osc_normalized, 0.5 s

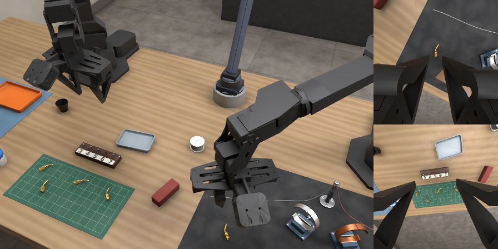R 363 -204 192, -6 1 -100, 0 100 1, 66. L 419 165 100, 0 -2 -100, -60 80 -1, 21. Camera 766 260 651, -64 -34 -69, -47 88 0

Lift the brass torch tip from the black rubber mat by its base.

[0.000, 0.000, 0.000, 0.000, 0.000, 0.000, -1.00, 0.121, 0.103, -0.325, -0.015, 0.006, 0.122, 0.38]
